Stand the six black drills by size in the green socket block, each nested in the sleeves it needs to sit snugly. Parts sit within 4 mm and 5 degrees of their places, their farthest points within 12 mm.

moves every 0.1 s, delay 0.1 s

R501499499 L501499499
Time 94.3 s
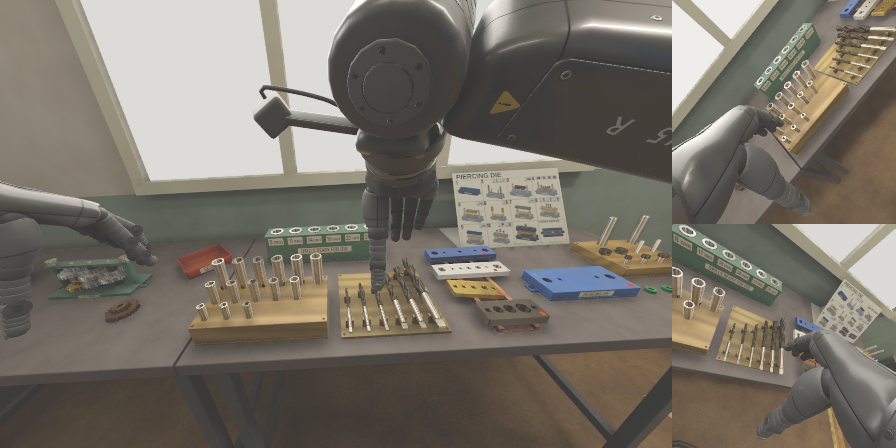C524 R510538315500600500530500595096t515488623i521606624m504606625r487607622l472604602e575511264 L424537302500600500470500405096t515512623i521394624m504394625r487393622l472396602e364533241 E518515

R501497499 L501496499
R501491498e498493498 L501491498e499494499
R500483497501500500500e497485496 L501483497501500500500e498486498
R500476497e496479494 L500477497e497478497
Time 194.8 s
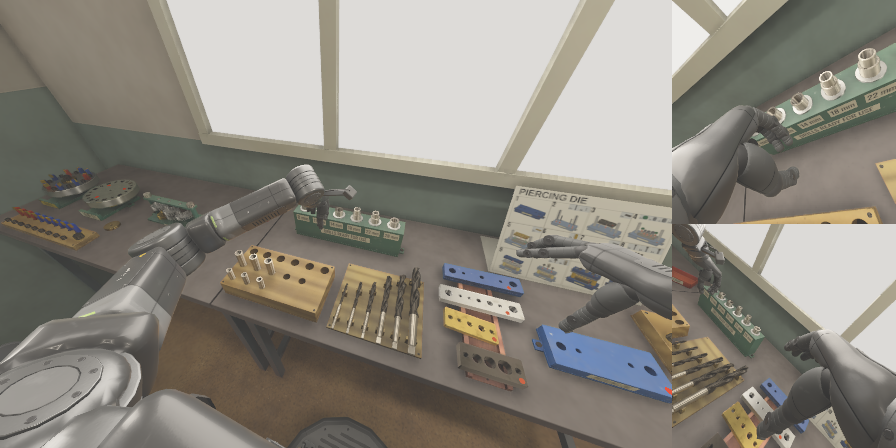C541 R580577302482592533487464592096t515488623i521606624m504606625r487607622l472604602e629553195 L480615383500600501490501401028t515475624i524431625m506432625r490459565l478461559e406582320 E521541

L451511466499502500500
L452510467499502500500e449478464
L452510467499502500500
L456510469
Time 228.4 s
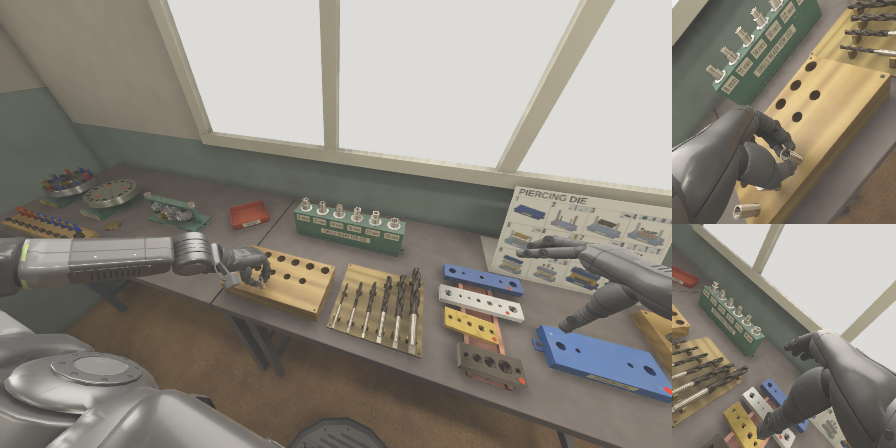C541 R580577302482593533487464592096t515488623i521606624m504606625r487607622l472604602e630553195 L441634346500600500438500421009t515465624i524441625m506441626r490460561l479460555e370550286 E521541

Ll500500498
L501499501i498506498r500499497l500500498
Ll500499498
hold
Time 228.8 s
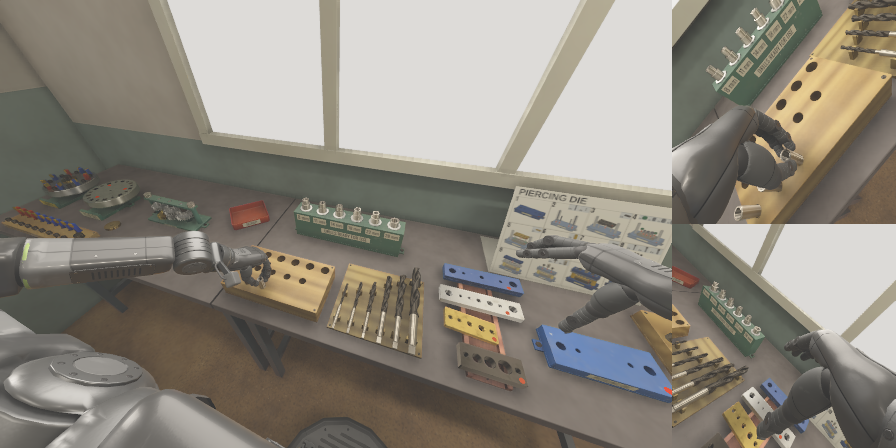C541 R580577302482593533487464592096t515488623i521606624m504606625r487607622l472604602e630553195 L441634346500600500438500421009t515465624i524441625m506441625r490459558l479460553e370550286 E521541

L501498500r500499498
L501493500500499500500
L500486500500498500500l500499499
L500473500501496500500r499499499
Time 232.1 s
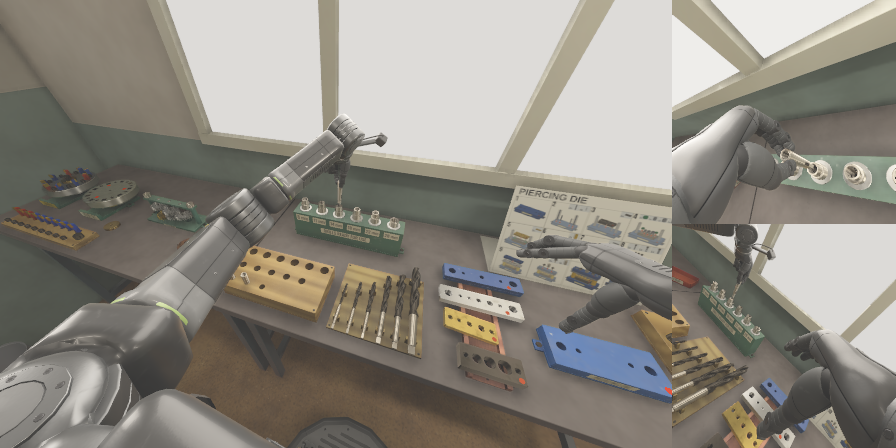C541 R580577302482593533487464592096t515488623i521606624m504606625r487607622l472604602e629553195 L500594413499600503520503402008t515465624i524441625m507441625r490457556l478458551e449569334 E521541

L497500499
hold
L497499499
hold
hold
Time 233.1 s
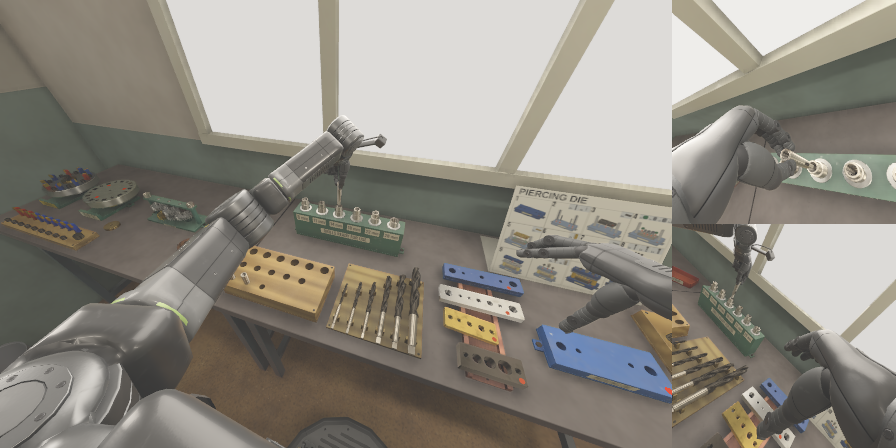C541 R580577302482593533487464592096t515488623i521606624m504606625r487607622l472604602e629553195 L500596412499600502520502402008t515465624i524441625m507441625r490457556l478458551e449570334 E521541

hold
hold
L499500499
hold
hold
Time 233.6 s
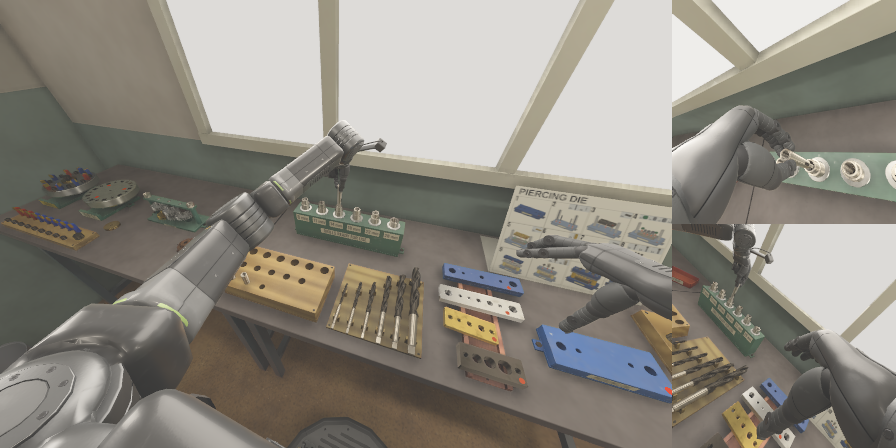C541 R580577302482593533487464592096t515488623i521606624m504606625r487607622l472604602e629553195 L500597412499600502520502402008t515465624i524441625m507441625r490457556l478458551e449571334 E521541

L497503500t502482493i498510496m499510495
L496506500t502481493i498511496
L496508500
L497507499
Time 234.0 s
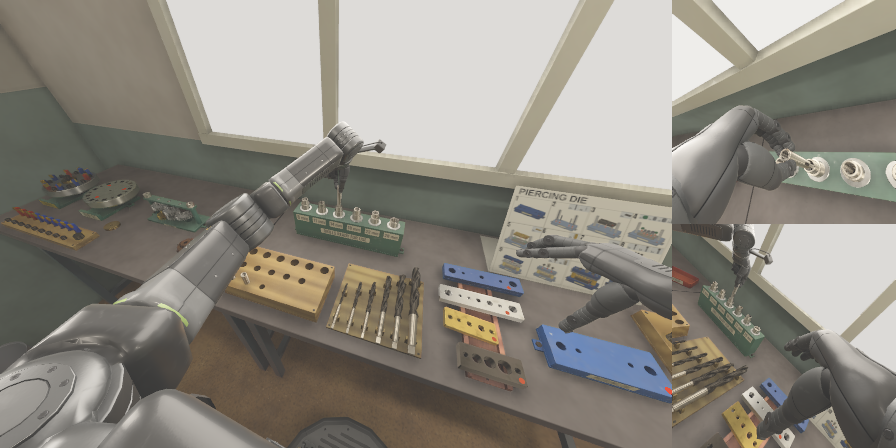C541 R580577302482592533487464592096t515488623i521606624m504606625r487607622l472604602e629553195 L499599412499600502520502402008t515465624i524442625m506442625r490457556l478458551e448572334 E521541

L498505499
hold
hold
hold
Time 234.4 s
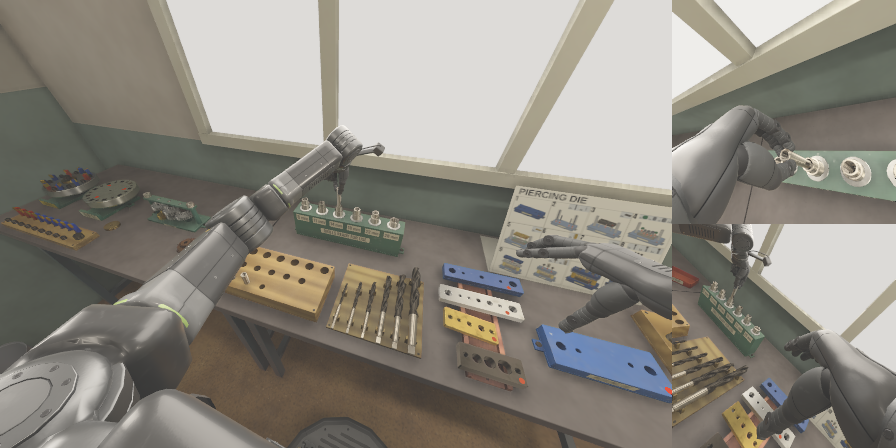C541 R580577302482593533487464592096t515488623i521606624m504606625r487607622l472604602e629553195 L499600412499600502520502402008t515465624i524442625m506442625r490457556l478458551e448572334 E521541

L498505499
L498508499
L498507500
L499503500
hold
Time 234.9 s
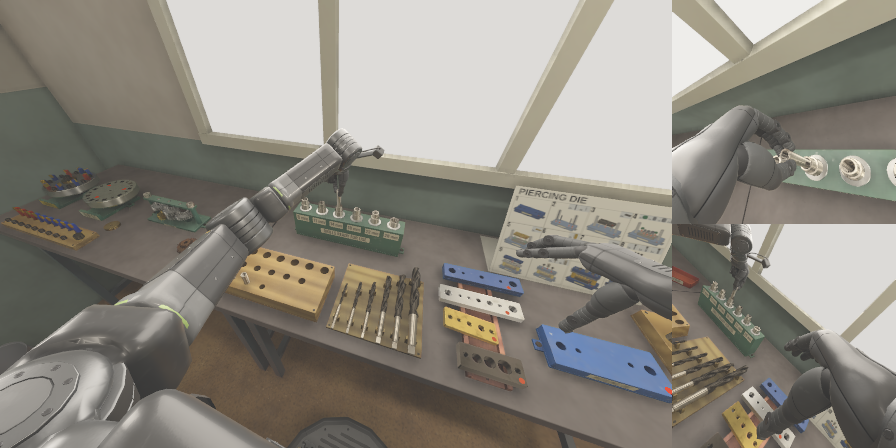C541 R580577302482593533487464592096t515488623i521606624m504606625r487607622l472604602e629553195 L499602412499600502520502402008t515465624i524442625m506442625r490457556l478458551e448574334 E521541

hold
hold
L498505499
L498511499
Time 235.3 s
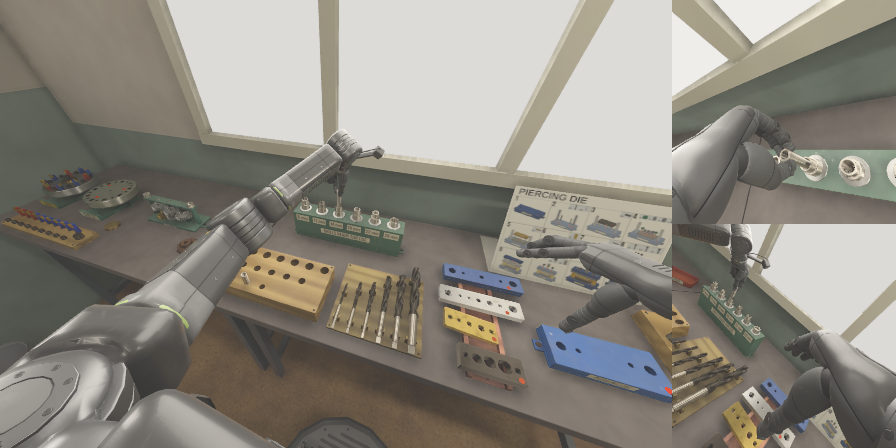C541 R580577302482592533487464592096t515488623i521606624m504606625r487607622l472604602e629553195 L499603412499600502520502402008t515465624i524442625m506442625r490457556l478458551e448574334 E521541

L498520499
L499526499
L499525499
L499521500
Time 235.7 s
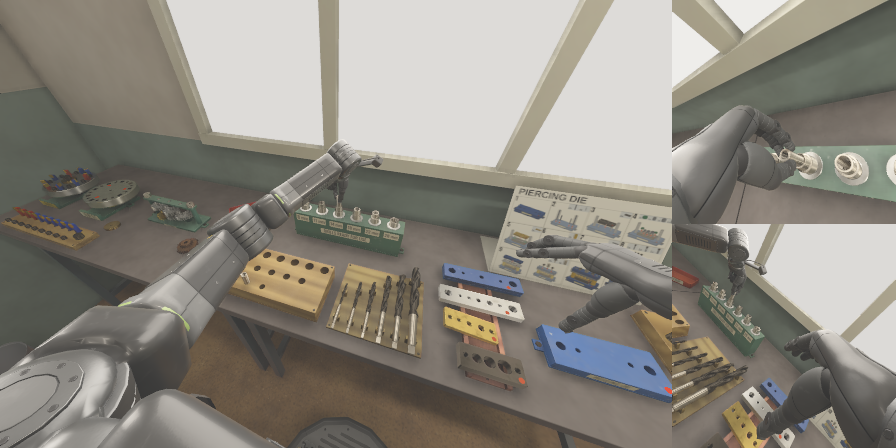C541 R580577302482592533487464592096t515488623i521606624m504606625r487607622l472604602e629553195 L499611412499600502520502402008t515465624i524442625m506442625r490457556l478458551e448578333 E521541

L498515500
L498511499
L498507499
hold
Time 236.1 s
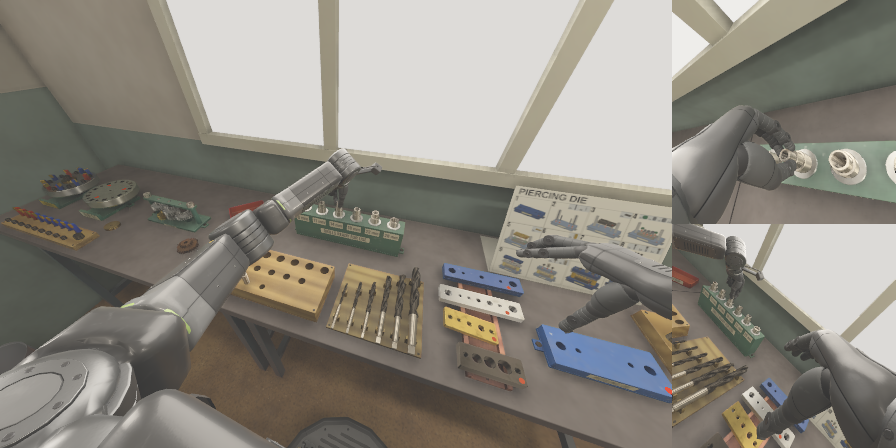C541 R580577302482592533487464592096t515488623i521606624m504606625r487607622l472604602e629553195 L499614413500600503520503402008t515465624i524442625m506442625r490457556l478458551e448580332 E521541

hold
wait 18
Lt501481493m499509497
hold
L498503499t500490497i499505498m500504498
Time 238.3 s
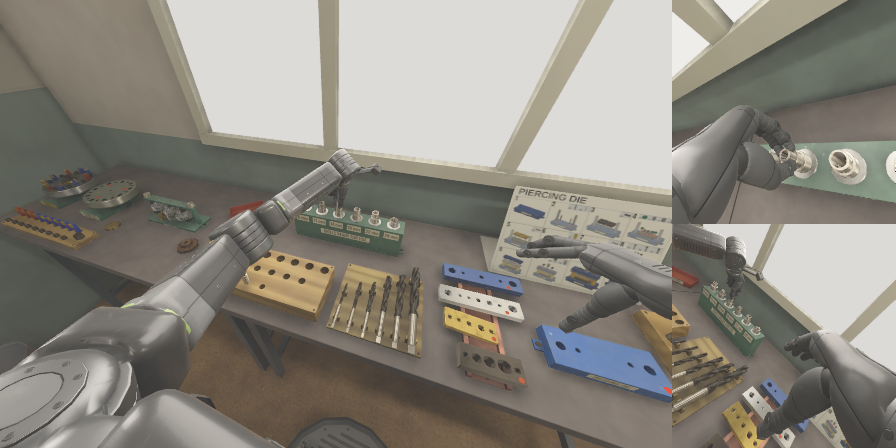C541 R580577302482592533487464592096t515488623i521606624m504606625r487607622l472604602e629553195 L499614413500600503520503402008t515465624i524442625m506442625r490457556l478458551e448580332 E521541

L498501499t501500500i500499500m501500500
L498499500t500501500m501499500
Lt500502500i500499500m500498500
L499496499t500502500i500498500m500498500
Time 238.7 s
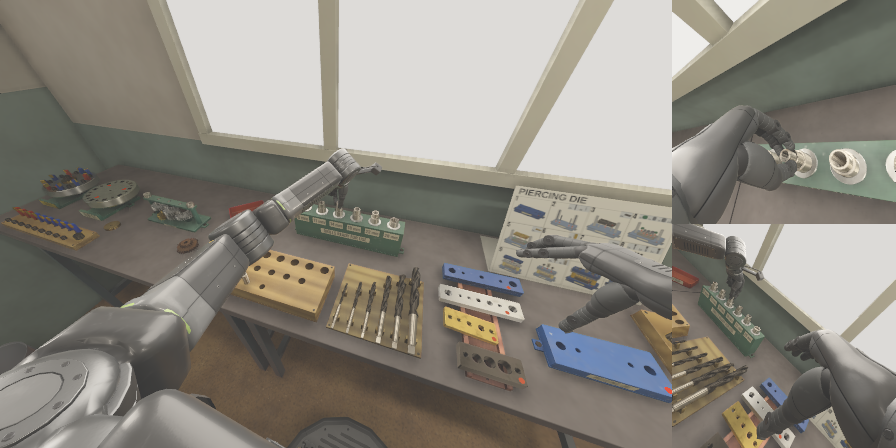C541 R580577302482593533487464592096t515488623i521606624m504606625r487607622l472604602e629553195 L499614412499600502520502402011t515467624i524441625m507441625r490457556l478458551e448579332 E521541

L499490499t500502500i500497500m500497500
L497483497t500504500i500494500m500495500r500502503l501502502e495491503
L492478493t500503500r500503504l501502503
L483481486i500497500r500502506l500502505
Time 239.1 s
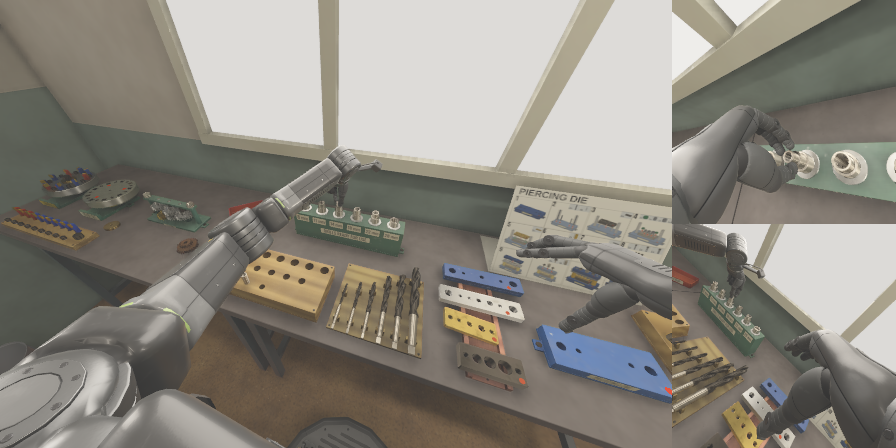C541 R580577302482593533487464592096t515488623i521606624m504606625r487607622l472604602e629553195 L498610412499600502520502402019t515470624i524436625m506437625r490458557l478459552e446577333 E521541

L472488476l500501504
L463498468499500499500
L457504463r500500502l501500502
L456509462r500500502l501500502
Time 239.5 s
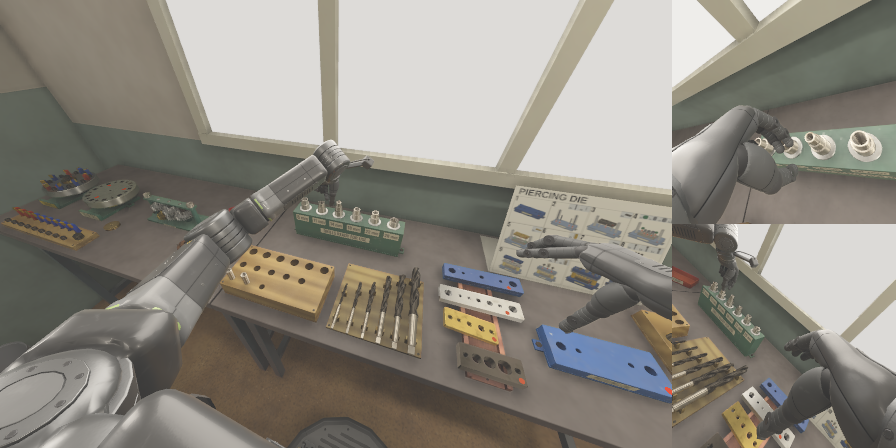C541 R580577302481592533487464592096t515488623i521606624m504606625r487607622l472604602e629553195 L487607402500600502520502402022t515471624i524434625m506435625r490459562l478461557e428582329 E521541

L456513461r500500502
L456515461r500500502l500500502e447506475
L457515461r500500502e448501473
L456516461498500500500e448497470
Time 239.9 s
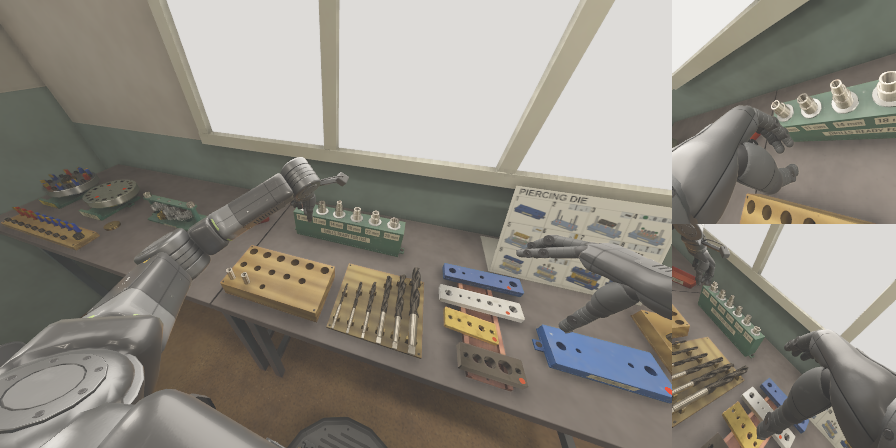C541 R580577302482593533487464592096t515488623i521606624m504606625r487607622l472604602e629553195 L470612387500600502520502402022t515472624i524434625m506435625r490460565l479461559e407585319 E521541

L457517461e450493467
L457516462e452486465
L457516462e453477463
L458515462
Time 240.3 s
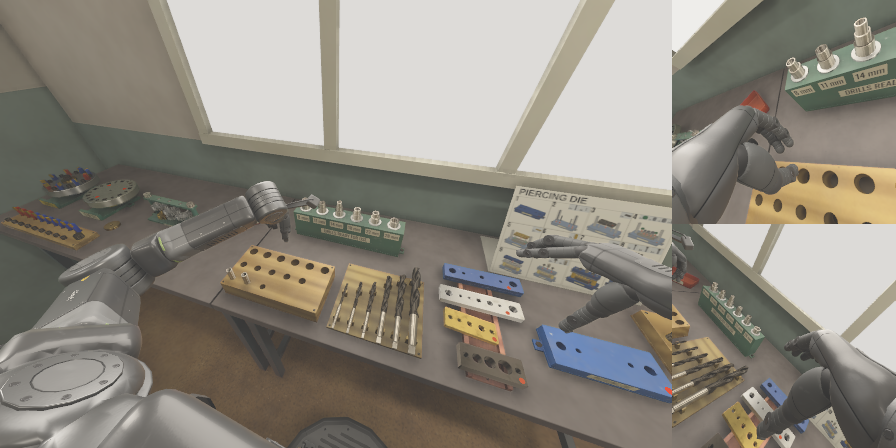C541 R580577302482592533487464592096t515488623i521606624m504606625r487607622l472604602e629553195 L453619372500600501520501402022t515472624i524434625m506435625r490460566l478461560e387580305 E521541

L458515462
L459515463
L462514466
L470511473
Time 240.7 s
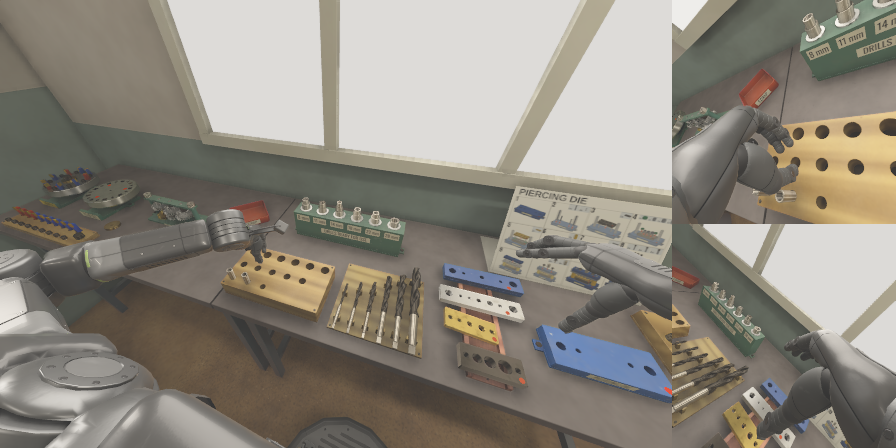C541 R580577302482592533487464592096t515488623i521606624m504606625r487607622l472604602e630553195 L437625357500600501520501402022t515472624i524434625m506435625r490459566l478461560e373560291 E521541

L480507482
L489504490
hold
hold
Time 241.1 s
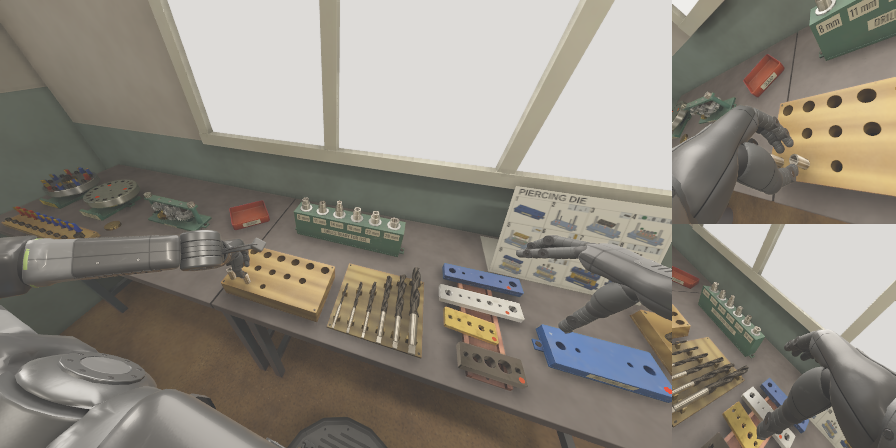C541 R580577302482592533487464592096t515488623i521606624m504606625r487607622l472604602e630553195 L429628350500600501520501402022t515472624i524434625m506435625r490459566l478461560e371550287 E521541

hold
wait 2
L501499501
L502500502
hold
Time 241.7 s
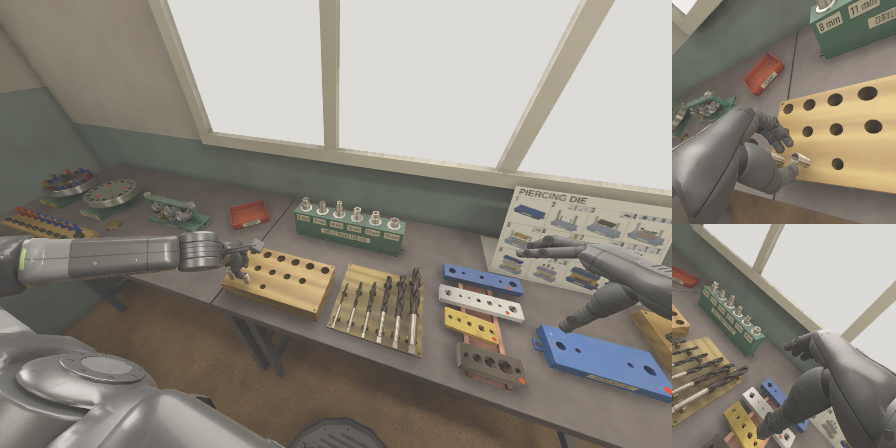C541 R580576302482593533487464592096t515488623i521606624m504606625r487607622l472604602e630553195 L429628350500600501520500402022t515472624i524434625m506435625r490460566l478461560e371551287 E521541

hold
L500499500
hold
hold
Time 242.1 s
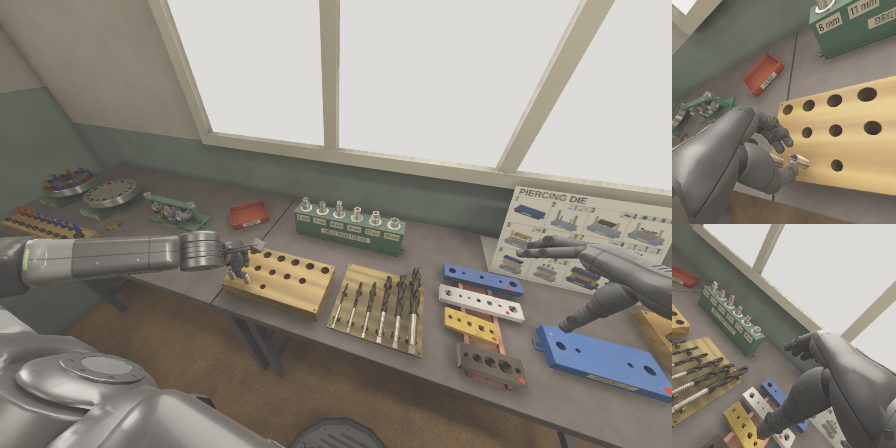C541 R580576302482593533487464592096t515488623i521606624m504606625r487607622l472604602e630553195 L429628350500600501520500402022t515472624i524434625m506435625r490460566l478461560e371551287 E521541

L500505500
L500511500t500498500i500502500m500501500
L500515500t500496500i500505500m500504500
L500514501t500496500
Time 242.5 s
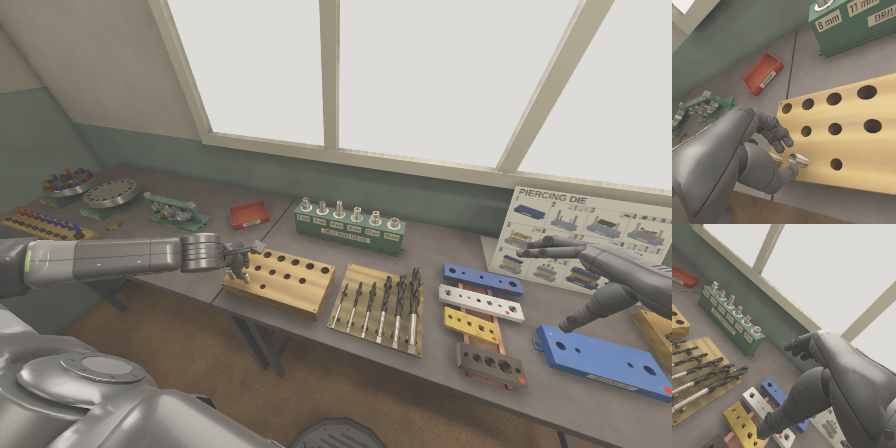C541 R580576302482592533487464592096t515488623i521606624m504606625r487607622l472604602e630553195 L429631350500600500520500402020t515471624i524435625m506435625r490459566l478461560e371553288 E521541

L500509501t500496500i500505500m500504500
L501504500t500496500i500505500m500504500
Li500505500m500504500
Lt500500499i500501500m500499500
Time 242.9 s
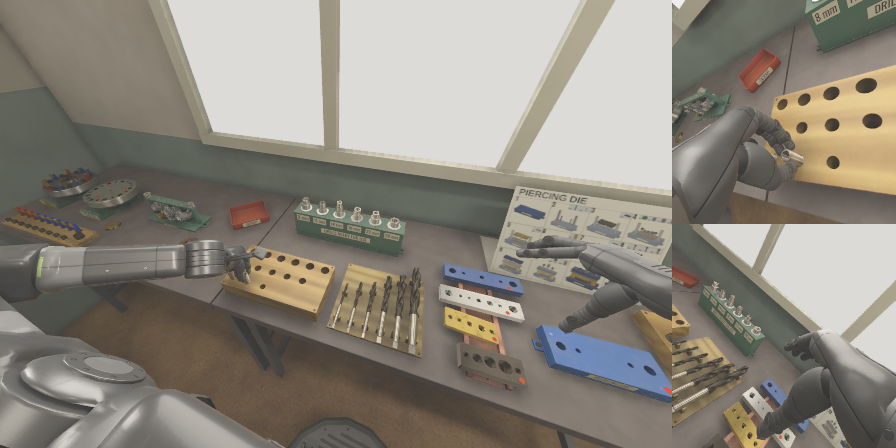C541 R580576302482593533487464592096t515488623i521606624m504606625r487607622l472604602e630553195 L429634350500600501520501402012t515467624i524441626m506440625r490460566l478461560e371555288 E521541

L500500500t501493498i499503499m500502499r500500499l501500499
Lt501486495i498506497m500505497r500500497l501500497
Lt502481494i498509497m499508497
L500496500t502483494i498509496r500500497
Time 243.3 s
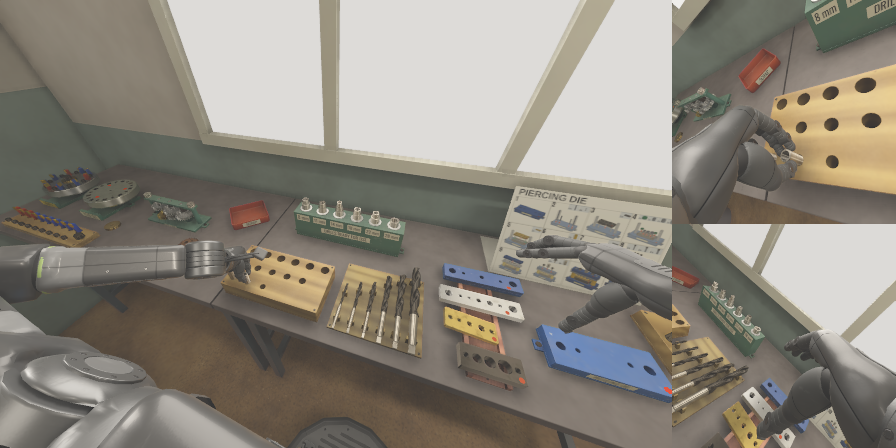C541 R580577302482593533487464592096t515488623i521606624m504606625r487607622l472604602e630553195 L429634350500600500520500402009t515466624i524441625m506441625r490460564l479461558e371555288 E521541

L501490500r500500497l501499497
L501478501i498510496m500507497
L501463501r500500497
L502450503t502485495r500499497l500500498
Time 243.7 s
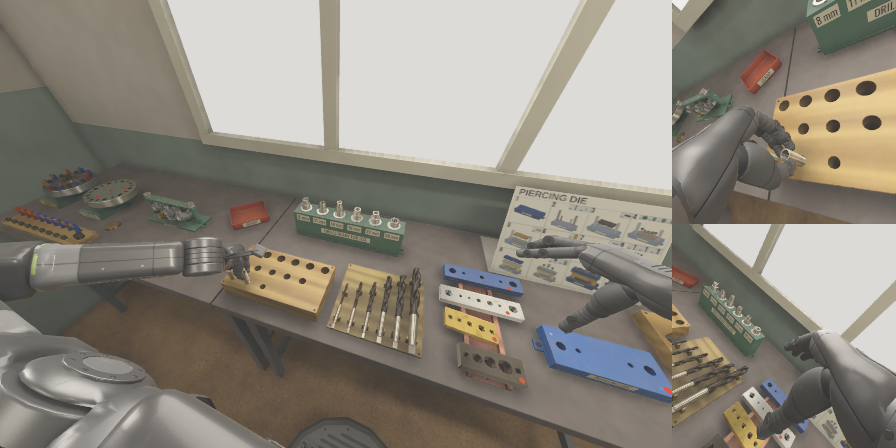C541 R580576302482593533487464592096t515488623i521606624m504606625r487607622l472604602e630553195 L429629350500600500520500402008t515464623i524441625m506441625r490460561l479460555e371550287 E521541

L505443506
L511445513r500499497l500500498
L518450523
L525458532500500500500e519563537
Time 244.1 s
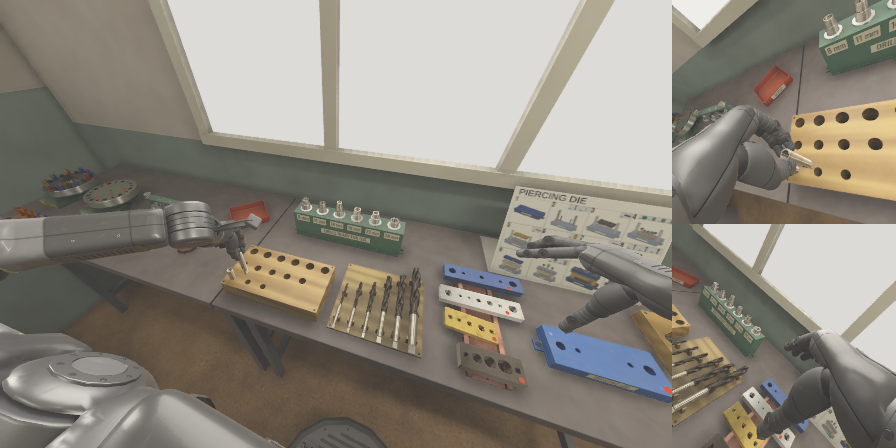C541 R580576302482592533487464592096t515488623i521606624m504606625r487607622l472604602e630553196 L432607354500600501520501402008t515465624i524441625m506441625r490459558l479460553e371551288 E521541

L531467539r499499499l500499499e535571551
L536475544e548559557
L538483546
L540488546
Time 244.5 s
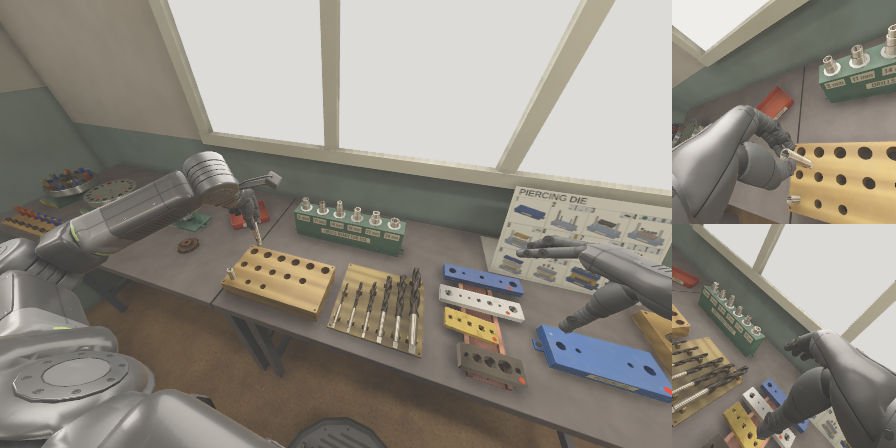C541 R580576302482593533487464592096t515488623i521606624m504606625r487607622l472604602e630553195 L444595369501600500520500402008t515465624i524441625m506441625r490458557l478459552e388574308 E521541

L539492546
L539495547
L538498547
L537499547
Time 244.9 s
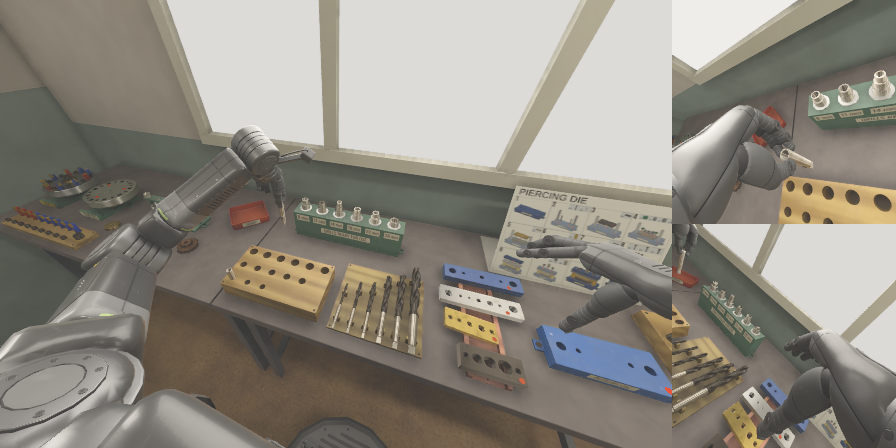C541 R580576302482593533487464592096t515488623i521606624m504606625r487607622l472604602e629553195 L460592388500600500520500402008t515465624i524441625m506441625r490458557l478459551e409578323 E521541

L538500547502499500500
L535501545
L531501540502500500500
L525501533
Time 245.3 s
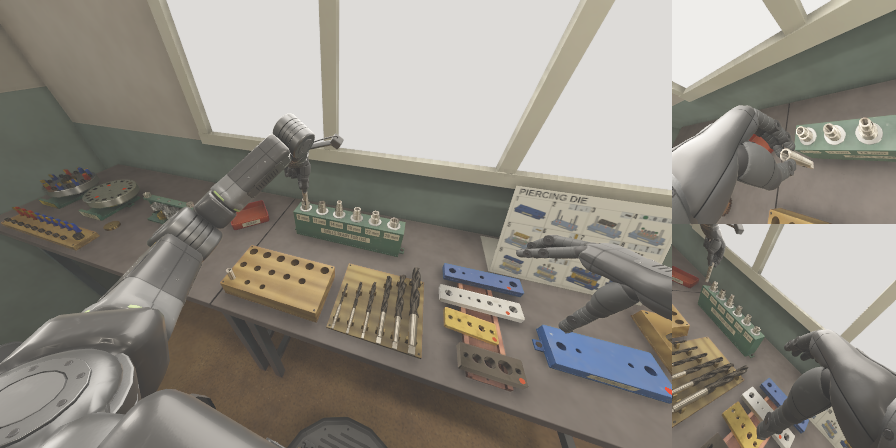C541 R580577302482593533487464592096t515488623i521606624m504606625r487607622l472604602e629553195 L474592406500600500521500402008t515465624i524441625m506441625r490458557l478459551e429574332 E521541

L520502526502500500500
L513503519
L509505514
L505504509
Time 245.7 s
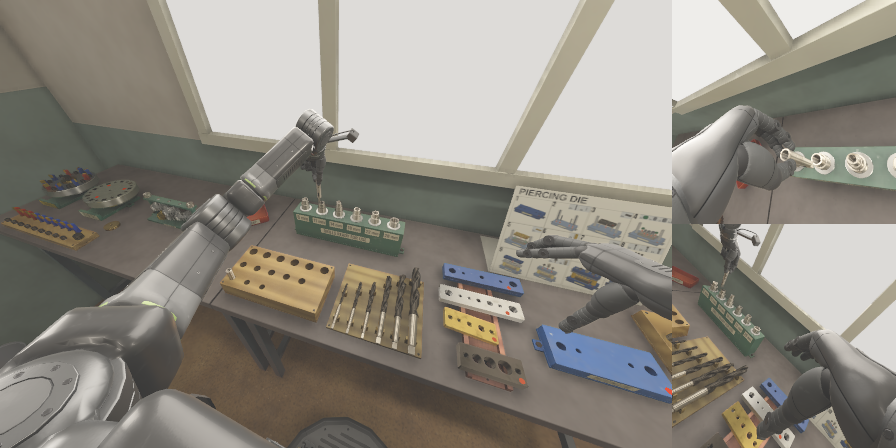C541 R580577302482593533487464592096t515488623i521606624m504606625r487607622l472604602e629553195 L482593416499600501520501402008t515465624i524441625m506441625r490458557l478459551e440571334 E521541

L502503504
hold
hold
hold
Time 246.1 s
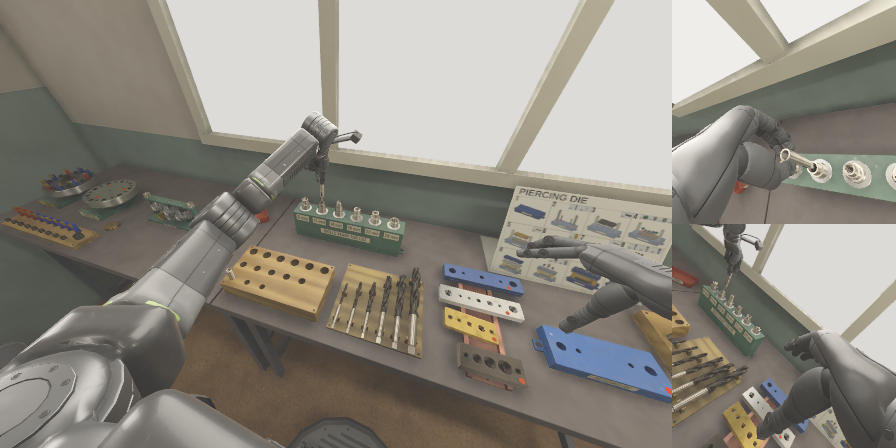C541 R580577302482593533487464592096t515488623i521606624m504606625r487607622l472604602e629553195 L484594418499600502520502402008t515465624i524441625m506441625r490458557l478459551e441571334 E521541

hold
hold
L498498499
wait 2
L498499499
hold
